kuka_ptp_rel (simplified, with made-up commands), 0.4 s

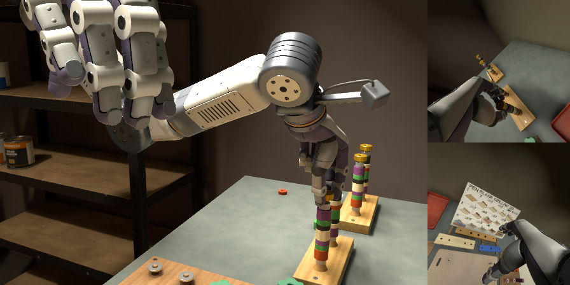R joints 79 6 -67 80 -140 94 -118, 633 53 356, 0 0 -100, 100 0 0, 96, tips 15 -12 123, 21 106 124, 4 106 125, -13 107 122, -28 104 102. L joints 33 17 0 79 -25 -110 80, 567 457 153, 0 0 -100, 14 -99 0, 20, tips 15 -28 125, 24 -63 126, 7 -64 126, -10 -40 66, -21 -39 60. Torso joints 855. Camera 870 -72 387, -70 67 -25, 69 72 0

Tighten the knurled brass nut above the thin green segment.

R: PTP_REL {A1 0.05, A2 -0.07, A3 0.00, A4 -0.06, A5 0.01, A6 0.03, A7 0.00}
L: PTP_REL {A1 -9.89, A2 7.64, A3 -0.16, A4 13.02, A5 16.60, A6 13.98, A7 -23.70}
L: GRIP(2.8)
L: SET_thumb({thumb_x 1.2, thumb_y -14.1, thumb_z -3.3})
L: SET_index({index_x -1.3, index_y 7.7, index_z -2.1})
L: SET_middle({middle_x -0.5, middle_y 2.2, middle_z -1.7})
L: SET_ring({ring_x 0.0, ring_y 0.1, ring_z -3.0})
L: SET_little({little_x 0.8, little_y -0.1, little_z -3.1})
